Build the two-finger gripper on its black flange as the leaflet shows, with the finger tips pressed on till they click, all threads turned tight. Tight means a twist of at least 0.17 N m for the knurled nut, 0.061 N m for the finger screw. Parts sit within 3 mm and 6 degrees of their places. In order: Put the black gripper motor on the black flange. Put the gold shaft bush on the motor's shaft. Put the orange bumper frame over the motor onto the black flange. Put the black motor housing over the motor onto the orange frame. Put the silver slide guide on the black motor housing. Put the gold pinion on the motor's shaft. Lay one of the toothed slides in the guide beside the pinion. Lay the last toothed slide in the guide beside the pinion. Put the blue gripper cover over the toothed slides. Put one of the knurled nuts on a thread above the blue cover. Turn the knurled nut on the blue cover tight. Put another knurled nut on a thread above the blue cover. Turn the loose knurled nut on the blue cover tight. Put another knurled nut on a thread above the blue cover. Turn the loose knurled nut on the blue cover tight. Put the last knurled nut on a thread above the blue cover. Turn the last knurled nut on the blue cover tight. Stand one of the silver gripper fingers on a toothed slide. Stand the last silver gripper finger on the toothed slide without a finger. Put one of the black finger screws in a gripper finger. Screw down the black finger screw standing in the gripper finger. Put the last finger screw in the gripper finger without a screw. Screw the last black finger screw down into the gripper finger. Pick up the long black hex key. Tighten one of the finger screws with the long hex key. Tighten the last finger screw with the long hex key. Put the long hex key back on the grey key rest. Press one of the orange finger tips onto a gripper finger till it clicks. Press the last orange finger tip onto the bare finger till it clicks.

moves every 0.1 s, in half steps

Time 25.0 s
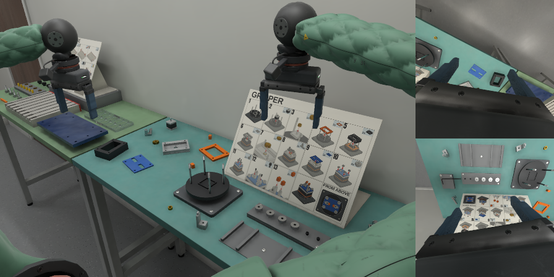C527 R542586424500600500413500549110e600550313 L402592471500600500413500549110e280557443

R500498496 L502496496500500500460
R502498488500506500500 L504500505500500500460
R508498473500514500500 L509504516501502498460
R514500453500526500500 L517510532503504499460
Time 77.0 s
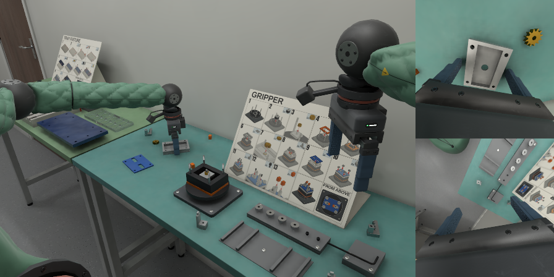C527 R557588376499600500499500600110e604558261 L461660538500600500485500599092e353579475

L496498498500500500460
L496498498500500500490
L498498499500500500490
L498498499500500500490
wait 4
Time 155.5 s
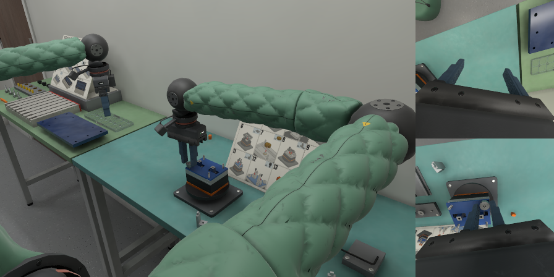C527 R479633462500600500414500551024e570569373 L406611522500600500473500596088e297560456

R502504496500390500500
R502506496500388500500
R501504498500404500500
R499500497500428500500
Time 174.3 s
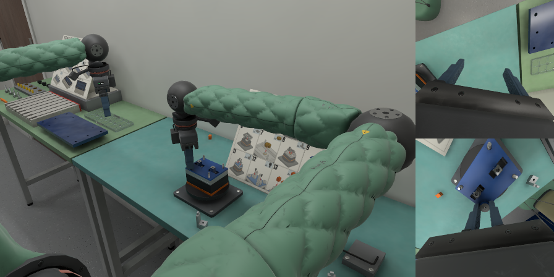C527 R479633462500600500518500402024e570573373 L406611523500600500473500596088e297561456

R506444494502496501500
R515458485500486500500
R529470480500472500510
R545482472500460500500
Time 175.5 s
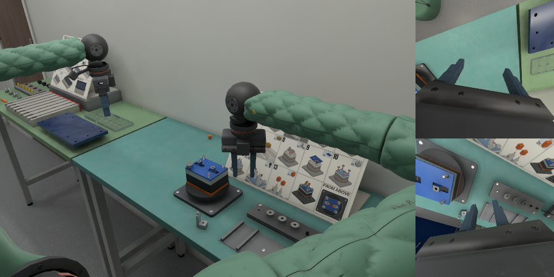C527 R519630437500600500600500493034e594573337 L406611522500600500473500596088e297561456

R578522449500428500500
R565530456500438500500
R548536467500452500500e514516462
R536546476498466499500
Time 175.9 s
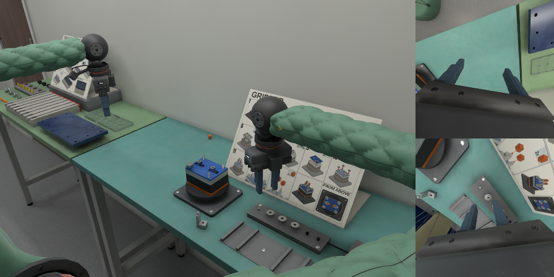C527 R531637429500600500595500532034e600576323 L406611522500600500473500596088e297561456

R522548485498480499500
R508544493500492500500
R503536495
R500526496
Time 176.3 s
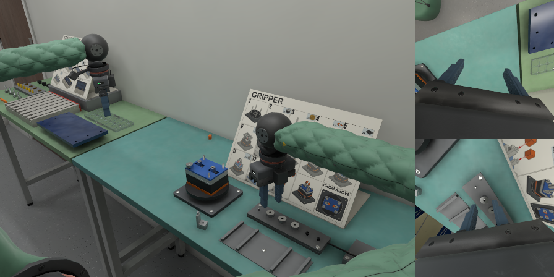C527 R534647427500600500592500540034e601580320 L406611522500600500473500596088e297561456

R500516496
hold
hold
hold
R500514500
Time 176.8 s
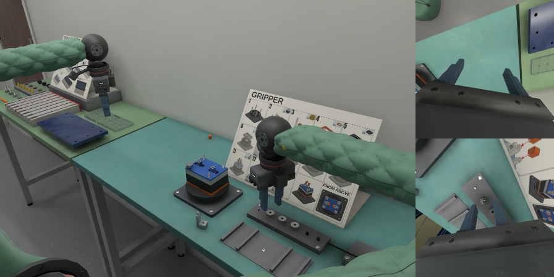C527 R534649427500600500592500540034e601582320 L406611522500600500473500596088e297561456

R500530500
R499534497
R499526497
R499514497
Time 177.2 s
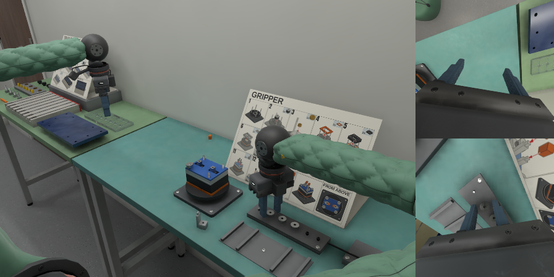C527 R534655427500600500592500540034e600585321 L406611522500600500473500596088e297561456

R501502498
hold
R501498498502500501466
hold
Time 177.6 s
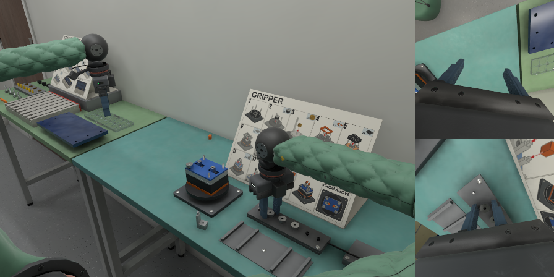C527 R534656428500600500592500540031e601585321 L406611522500600500473500596088e297561456

R499496497500500500500
R499496497
hold
hold
R502490496
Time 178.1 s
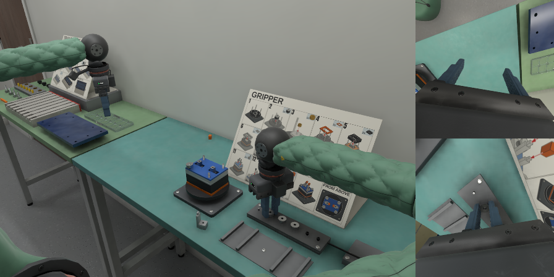C527 R534656428500600500592500540019e600585321 L406611522500600500473500596088e297561456

R501482498500498500500
R496472503500494500500
R491464509500486500500e495482522
R482456515500472500500
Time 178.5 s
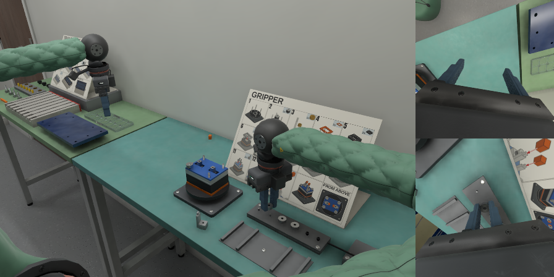C527 R533651429500600500589500545019e600582322 L406611522500600500473500596088e297561456

R473450524500460500500
R464448537500446500500
R454450546500432500500
R449450552500422500500
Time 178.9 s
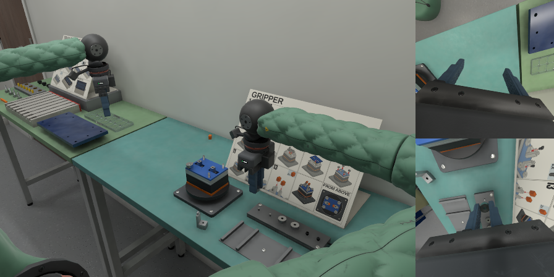C527 R524640438500600500559500580019e597578332 L406611522500600500473500596088e297562456

R444448556502416501500e465480581
R443450558502414501500e460478581
R446452557502416501500
R450460550500422500500
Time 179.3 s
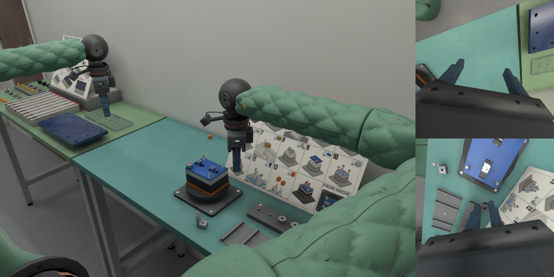C527 R512630451500600500501500600019e589573347 L406611522500600500473500596088e297561456

R455464544501430498500
R466476534501446498500
R476486523502460501500
R486494513502476501500
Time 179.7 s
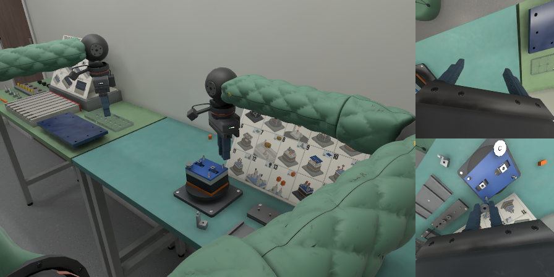C527 R505626458500600500466500594019e583571357 L406611522500600500473500596088e297561456

R493500505500488500500
R497500501500496500500
hold
hold
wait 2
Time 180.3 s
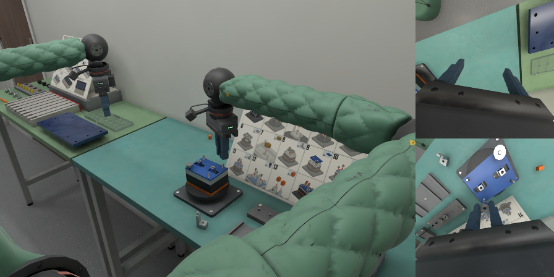C527 R504626459500600500461500592019e582571358 L406611522500600500473500596088e297561456

hold
hold
R500506496
R500514496
R500516496499500502500
